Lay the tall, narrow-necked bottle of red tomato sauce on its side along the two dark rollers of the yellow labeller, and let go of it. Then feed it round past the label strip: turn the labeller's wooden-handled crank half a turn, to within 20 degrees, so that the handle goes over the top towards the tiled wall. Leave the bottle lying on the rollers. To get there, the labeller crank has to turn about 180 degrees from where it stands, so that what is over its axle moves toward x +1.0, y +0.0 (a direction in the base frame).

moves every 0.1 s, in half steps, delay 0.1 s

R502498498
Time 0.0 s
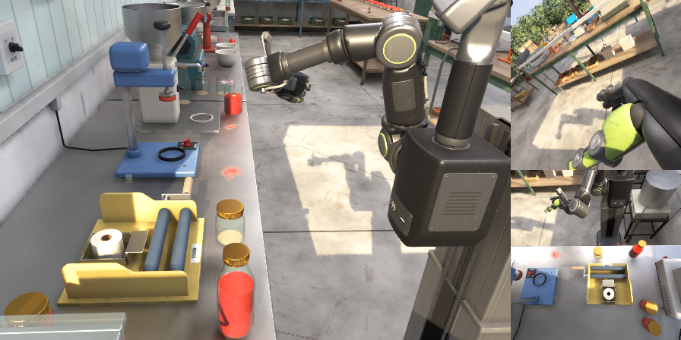C528 R524577524486526595597525507083t516498613i525600610m507602614r489602610l471598591e573538457

R492504487499496496500
R480512471499492492500
R457522452499480480500
R434530437499468466500
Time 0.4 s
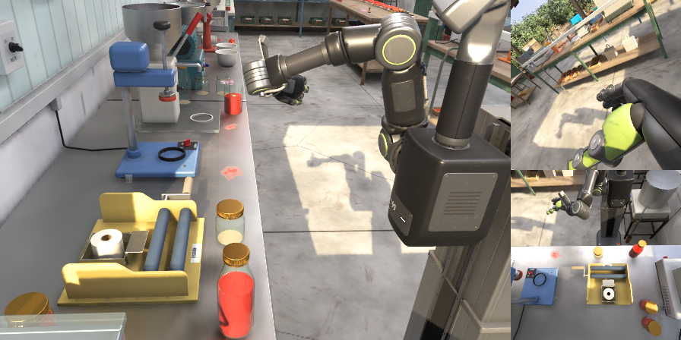C528 R522579521484528595597522510083t516498613i525600610m507602614r489602610l471598591e572538456

R424534432500456456500
R424534436503450451500e473512492
R431532441507446449500e480508499
R436530447511446450500e486506500
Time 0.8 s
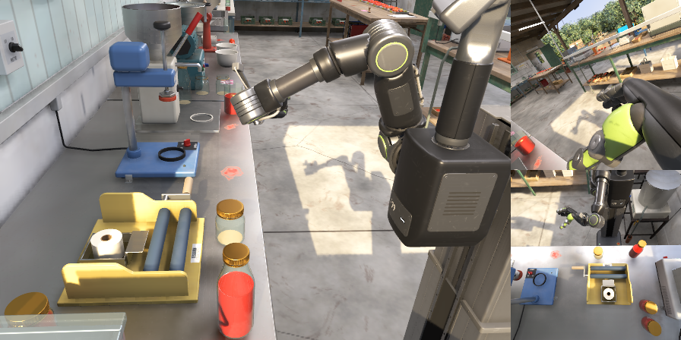C528 R506586508465535587591491540083t516498613i525600610m507602614r489602610l471598591e566541453

R442528448514444454500e491504507
R444526447518444455500e496502503
R450526451520444457500e495500509
R452526448522442458500e497500508
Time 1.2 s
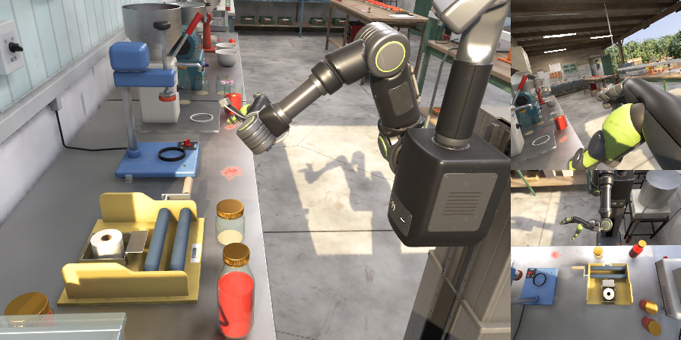C528 R493592497447541574562459567083t516498613i525600610m507602614r489602610l471598591e563542453

R454526448525442460500e502500502
R456528448527442462500e501500506
R462526449529442465500e499498510
R464526447530442467500
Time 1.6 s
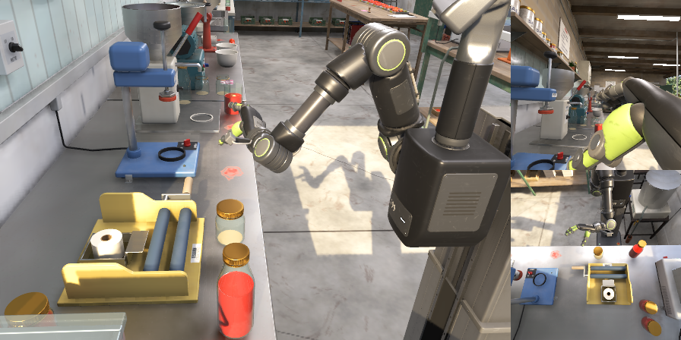C528 R483599485431547555511432572083t516498613i525600610m507602614r489602610l471598591e563542455

R468526448532442469500e508496497
R474526447534442471500e504496512
R480524446537440475500e503496510
R482524446537440478500e506498497
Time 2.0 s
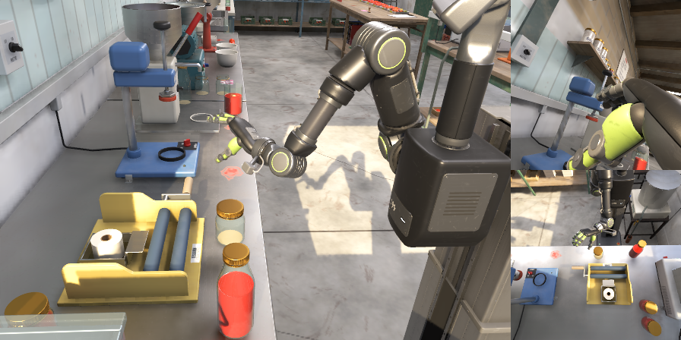C528 R476605474422551536470419550083t516498613i525600610m507602614r489602610l471598591e564541456

R488524447538440482500
R494524446538440484500e498500502
R500522445541438488500e492500513
R505522447541440492500e487504506
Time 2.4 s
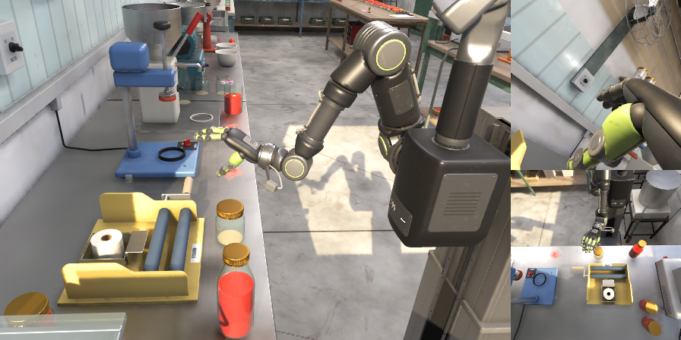C528 R475610464418553519448415514083t516498613i525600610m507602614r489602610l471598591e564541455

R508524446542440496500e486510488
R514524443542438498500e486510486
R520522443542438500500e484508504
R524522444543438502500e484506504
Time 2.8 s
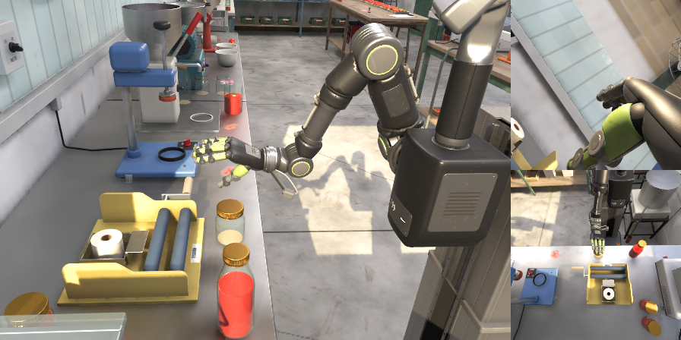C528 R477615451415553497452421461083t516498613i525600610m507602614r489602610l471598591e561543454

R529520445543438504500e485506508
R533520445542438508500e488506504
R536518444540440510500e490506497
R540518444540438512500e494504499
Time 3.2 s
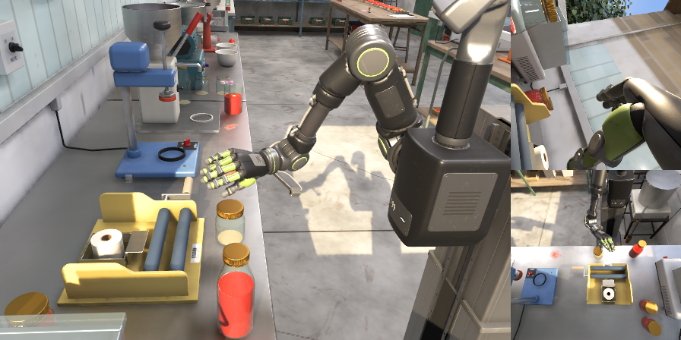C528 R483619441418553479476435428083t516498613i525600610m507602614r489602610l471598591e559544455

R545518445540438514500e497502496
R545516447539440517500e500500502
R551516446537438521500e503498495
R555516444535438521500e508496497
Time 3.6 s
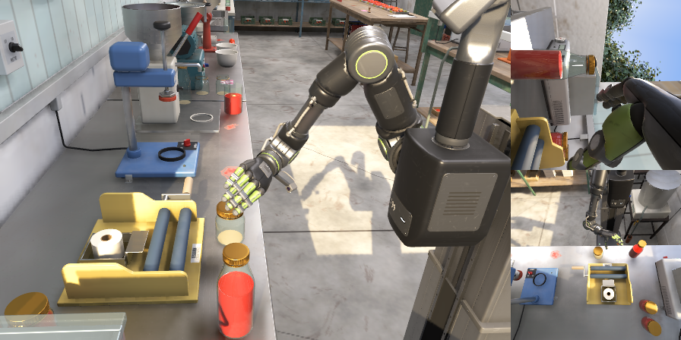C528 R493624428426553459522461411083t516498613i525600610m507602614r489602610l471598591e558544454

R564520438536440523500e514492500
R569520434534440525500e522488499
R570520435530446524500e521488503
R564518438523456519500e518488512
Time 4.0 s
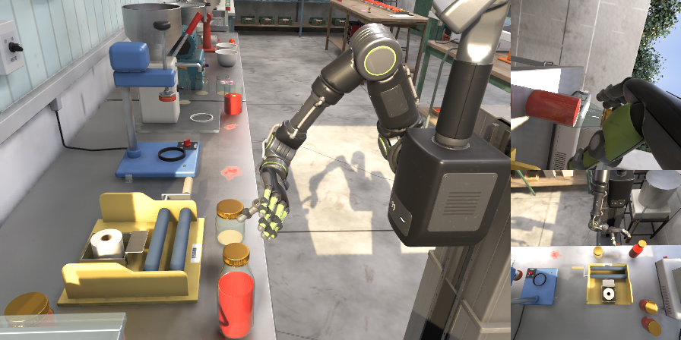C528 R507628415437553443561489422083t516498613i525600610m507602614r489602610l471598591e562542454

R549516449516468514500e512492510
R531512461509480509500
R517510475505490505500
R506504487500496502500
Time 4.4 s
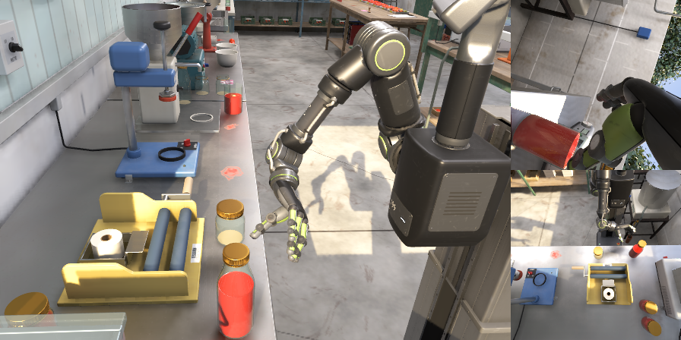C528 R514631408443554438573500432083t516498613i525600610m507602614r489602610l471598591e564541454

hold
hold
R498500498
R486502488
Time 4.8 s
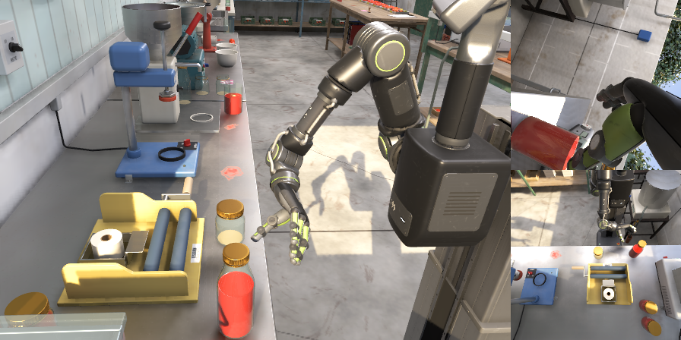C528 R514631407443553437574500433083t516498613i525600610m507602614r489602610l471598591e563542454

R472504474e477510507
R458514460e459520512
R451524453e452530501
R450534451
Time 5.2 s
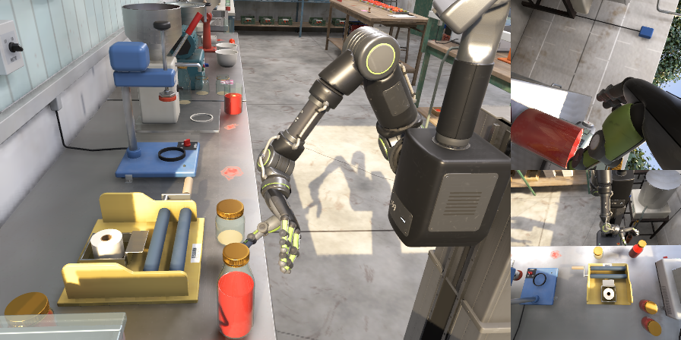C528 R508633401443553437574500433083t516498613i525600610m507602614r489602610l471598591e559544455

R454536450
R461536451
R466532458e460536492
R473524469e468530503
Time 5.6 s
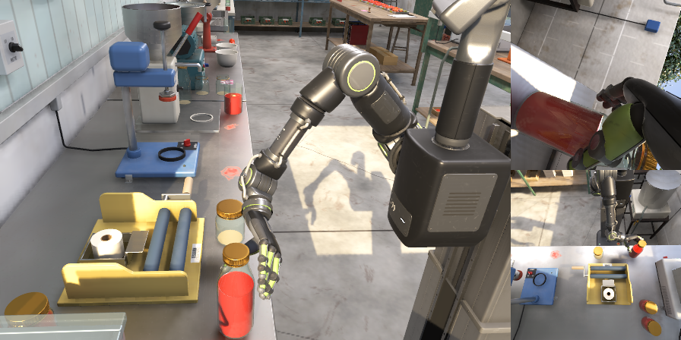C528 R499640391444554437574500433083t516498613i525600610m507602614r489602610l471598591e549552451

R483516480e477520509
R492508489
hold
hold
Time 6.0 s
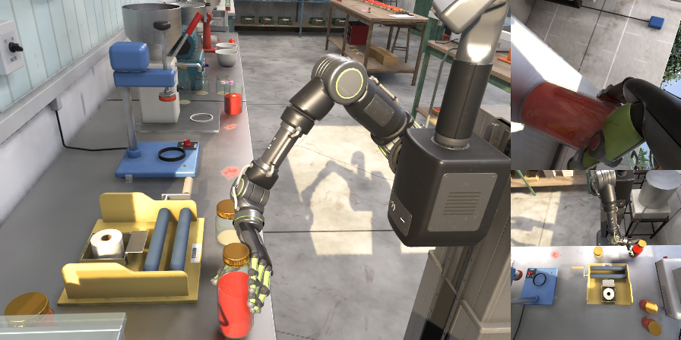C528 R495643388443553437574500433083t516498613i525600610m507602614r489602610l471598591e544557452

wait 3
Rt500503500i500498501m500497500r500498501l500498501
Rt500508500i500493502m500492500r500492501l501495503
Rt500512500i500490503m500488500r500489501l501492504
Rt500511500i500491502m500488500r500489500
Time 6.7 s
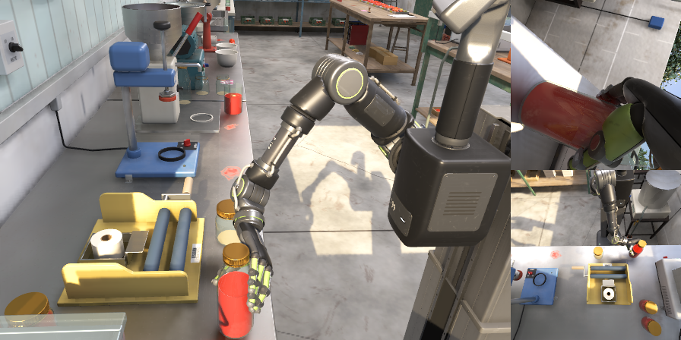C528 R495643388443553437574500433077t516503614i525596611m506597614r489596611l471594593e544557451

Ri500491502m500488500r500489500l500492503
R502500500t500497500i500499500m500488500r500488500l500502499
Rt500505500i500501500m500499500r500499500l500501499
Rt501522499i499495501m500499500
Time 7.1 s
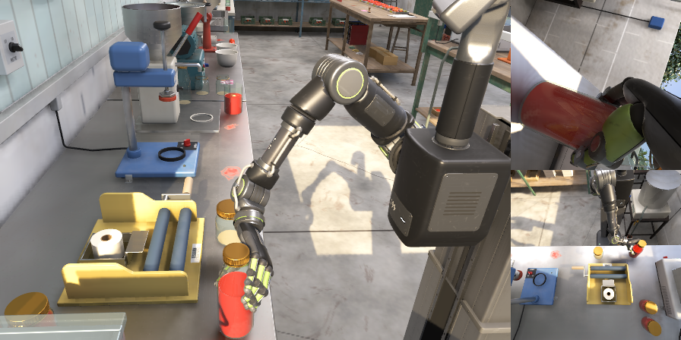C528 R496643387443553437574500433067t516504613i525590613m506585615r489584611l472589595e544557451

Rt502538495i499490501m500498500r500505500l500502499
Rt503539493i499486501m500493499r500499500l500504499
R502494498t504537492i499483501m500488499r500494500l500504498
R500474500l500501500
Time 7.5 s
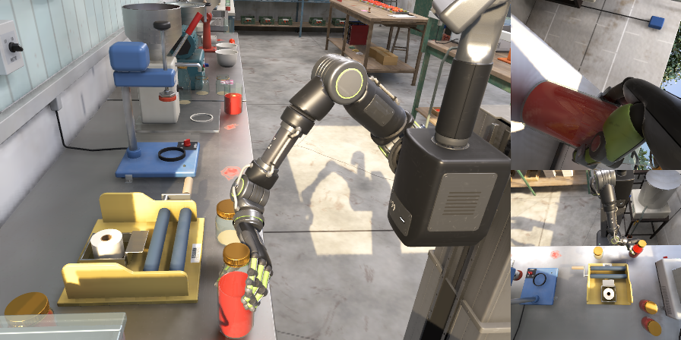C528 R495644388443553437574500433064t515510613i525591612m506589615r489588611l471593593e544557452

R497448505l500497502
R486420518493504491500t501535492i499482501r500494500l500497502
R478404531487510482500
R469416539479518469500
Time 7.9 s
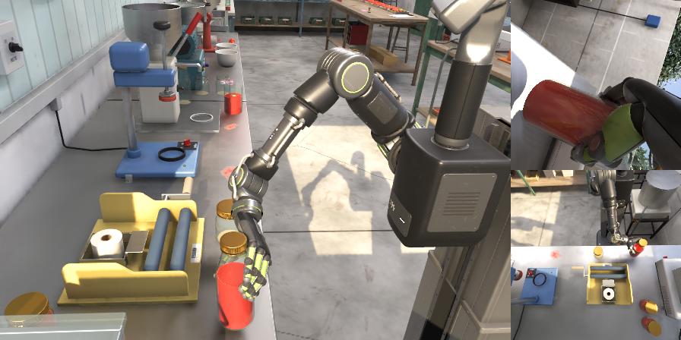C528 R494636389444554437574497432063t518510614i525591612m506588614r489586611l472591594e548553453

R465442539476522459500
R467468537473524453500t499536492r500494500
R471476535473526455500
R473480534475528455500
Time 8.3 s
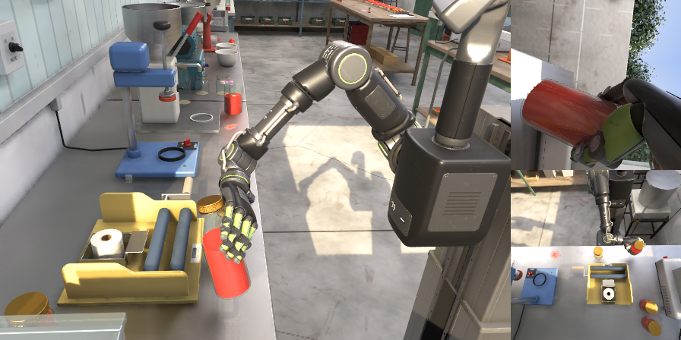C528 R487623397450558436559469426063t518510613i525590612m506588614r489586611l472590595e547552460

R475482534477528455500
R473486534479528454500
R471488535479530454500
R469490535481532454500
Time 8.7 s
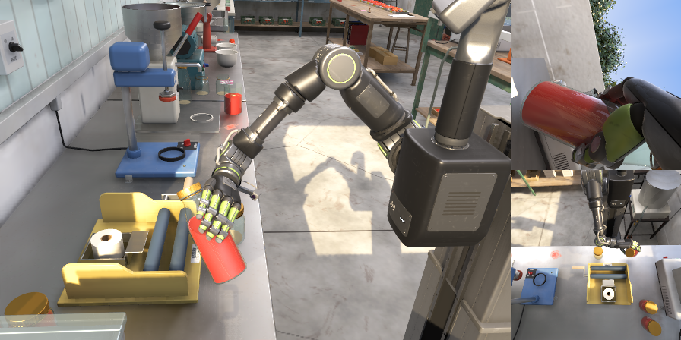C528 R480621405458563435525439424063t516509613i525590612m506588615r489586611l472590594e544554468

R471492536481532454500
R471494536483532454500t502537492i499484501l500501500
R469494537483532454500
R469494537486534456500
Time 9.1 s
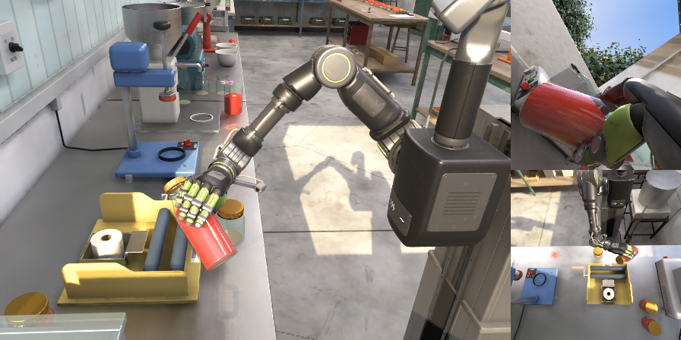C528 R474620411464568436491429430063t515509613i525589612m506587615r489586611l472591594e544555471

R471496536486534456500m500490499l500498501e507498519
R471500535488534455500e506496515
R471500535490536455500
R471502535490538457500
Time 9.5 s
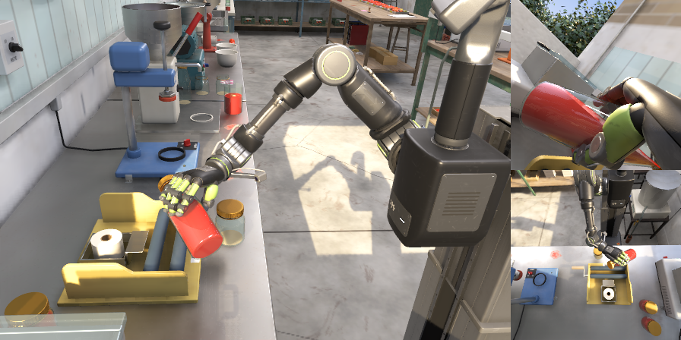C528 R468621419471572437453431444063t515508613i525589613m506587615r488585611l471591594e545554474

R472504532492538457500
R472506532492538457500
R470510533494540458500
R469518535496540458500
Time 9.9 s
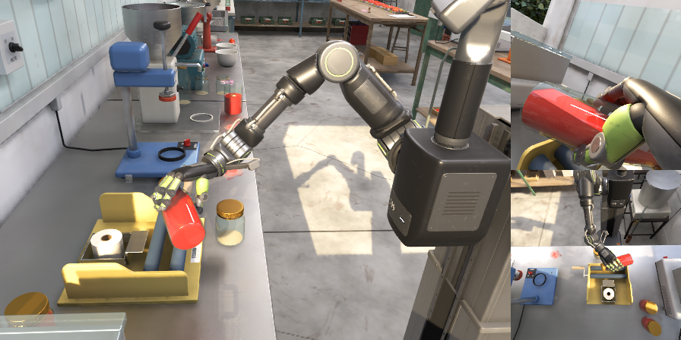C528 R461623426477576439422448465063t515508613i525589613m506587615r488585611l471591594e547552474

R465528537496538460500
R469544535498530472500
R474558530497518482500
R484552518499508492500
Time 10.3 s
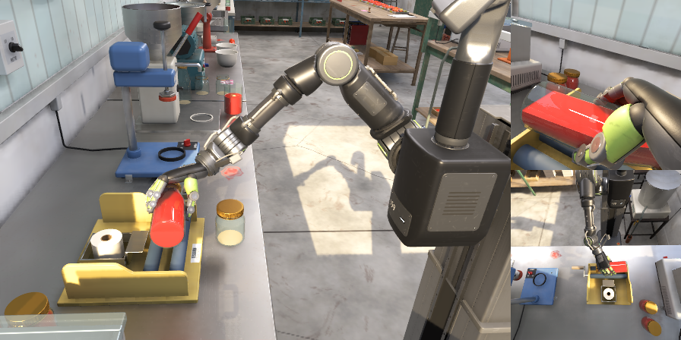C528 R454630433483580442405471488063t515508613i524589613m506587615r488585611l471591594e545554472

R495538509
R502514500t504538492i500485501
R506502497
hold
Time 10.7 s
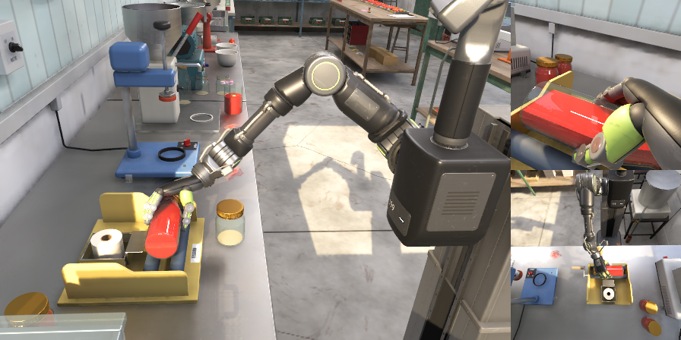C528 R452639436484580442404475492063t515508613i524589613m506587615r488585611l471591594e540559472

hold
hold
hold
hold
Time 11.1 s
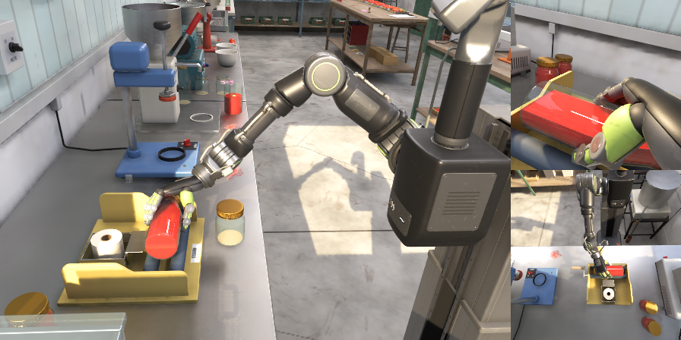C528 R452639436484580442404474492063t516508613i525589613m506587615r488585611l471591594e540560472

R506490497
R508490497
hold
hold
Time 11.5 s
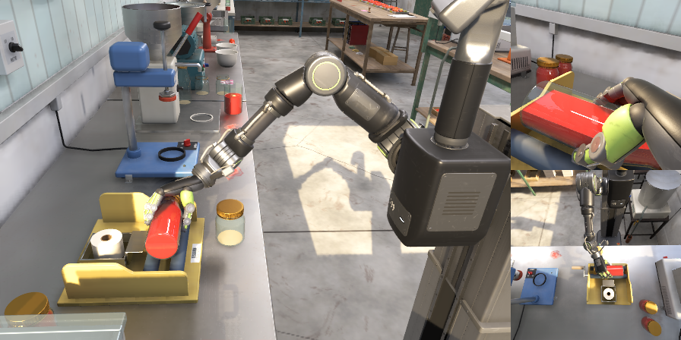C528 R452639436484580442404474492063t516508613i525589613m506587615r488585611l471591594e540559472

hold
hold
R502498498
R504502497
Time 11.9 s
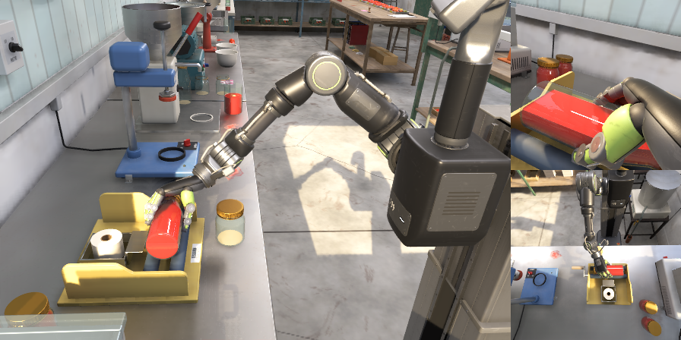C528 R452639436484580442404474492063t516508613i525589613m506587615r488585611l471591594e540559472

R504506497
R504506499
R502506500
R502504500
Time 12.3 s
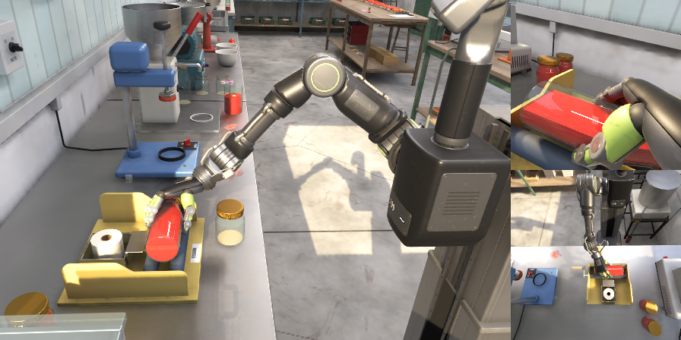C528 R452641436484580442404474492063t516508613i525589613m506587615r488585611l471591594e540560472

R504504499
R504504499
R504506499
R504504499
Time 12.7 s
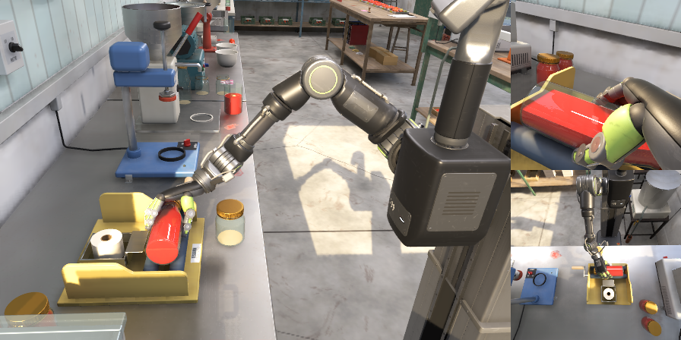C528 R452643436484580442404474492063t516508613i525589613m506587615r488585611l471591594e539561472

R504504497
R504506497
R502494500
R502494500
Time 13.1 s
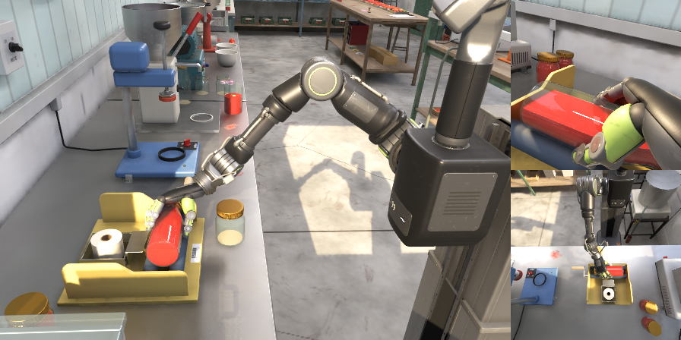C528 R452644436483580442404474492063t516509613i525590613m506587615r488585611l471591594e538562472

hold
hold
hold
hold
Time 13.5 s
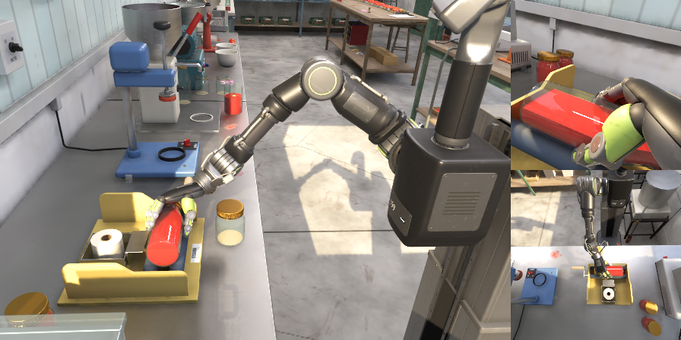C528 R452644436484580442404475492063t516509613i525590613m506587615r488585611l471591594e538562472

Rt502531495i499488501m500492499r500496500l499500500
Rt500512500i500495501m500497500r500498500l499500500
Rt500499500i500501500m500501500r500501500l500501500
R502492500t500499500
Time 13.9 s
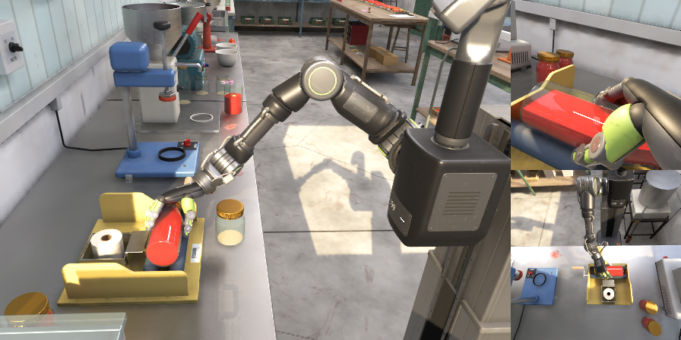C528 R452644436484580442404474492064t516508613i525590612m506587614r488585611l471590595e538562472

R505484503t500499500i500502500m500502500r500503500l500502499
R507474509i500502499m500503500r500503500l500503499
R511460521t501497500i500505499m500507500r500507500l500504498
R513448536500500502500t501492500i500508498m500512500r500513499l500506497
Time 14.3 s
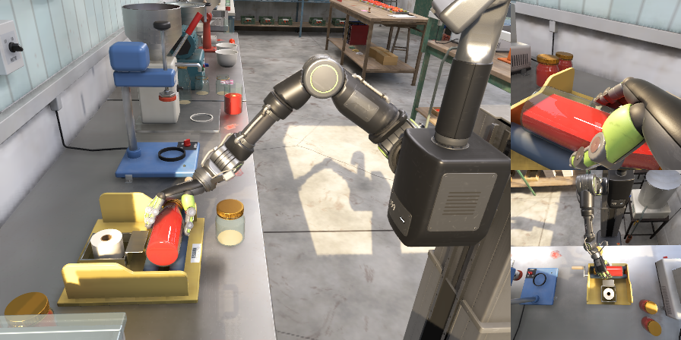C528 R452641437483580442404474492070t516504613i525591612m506590615r488588611l471592594e539560473

R521442562499502506500t500492500i500509498r500513499
R530446583498506514500t500496500
R536460594499508524500i500503499
R538478598503512534500t500501500
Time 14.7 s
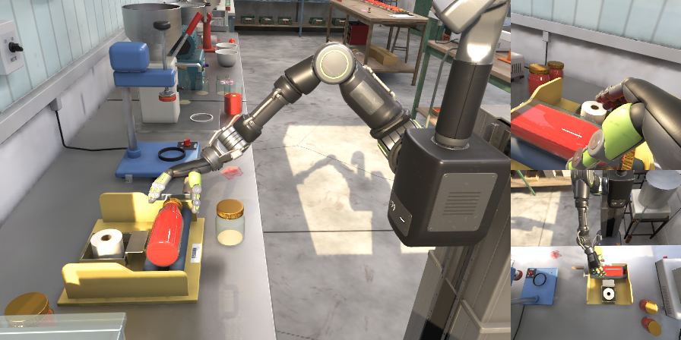C528 R457629451476578442406467495083t516497613i525598611m506601615r488602610l471598591e549552482

R536494596505514538500m501501500
R533504590509514537500
R531510587513514535500
R528514583515516534500
